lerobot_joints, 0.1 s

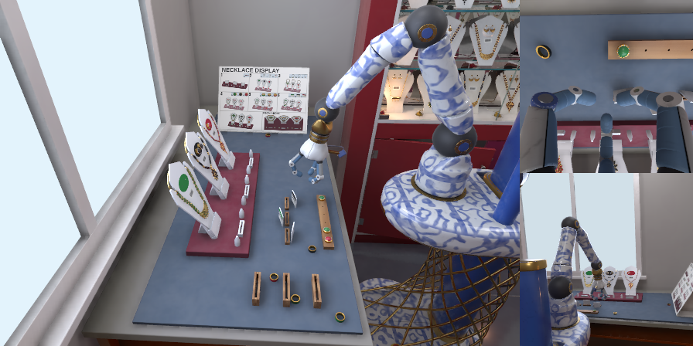R joints -5 22 -17 125 19 26 -87, 467 -64 952, 18 0 -98, 50 86 9, 32, tips 0 -25 133, 21 12 132, -21 12 132. Torso joints 585. Base. Camera 563 904 1602, 5 -83 -55, -100 -6 -1
{"j1.pos": -5.0, "j2.pos": 21.9, "j3.pos": -17.2, "j4.pos": 124.5, "j5.pos": 19.4, "j6.pos": 25.6, "j7.pos": -86.9, "grip.pos": 23, "thumb_x.pos": 0.0, "thumb_y.pos": -24.5, "thumb_z.pos": 133.0, "index_x.pos": 20.8, "index_y.pos": 11.8, "index_z.pos": 132.3, "middle_x.pos": -20.6, "middle_y.pos": 12.3, "middle_z.pos": 132.3, "t1.pos": 584.6, "forward.pos": 0.0, "left.pos": 0.0, "turn_left.pos": 0.0}

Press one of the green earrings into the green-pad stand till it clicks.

{"j1.pos": -9.7, "j2.pos": 22.7, "j3.pos": -19.2, "j4.pos": 126.8, "j5.pos": 15.8, "j6.pos": 29.8, "j7.pos": -81.0, "grip.pos": 23, "thumb_x.pos": 0.0, "thumb_y.pos": -24.5, "thumb_z.pos": 133.0, "index_x.pos": 20.9, "index_y.pos": 11.9, "index_z.pos": 132.2, "middle_x.pos": -20.6, "middle_y.pos": 12.4, "middle_z.pos": 132.2, "t1.pos": 584.6, "forward.pos": 0.0, "left.pos": 0.0, "turn_left.pos": 0.0}
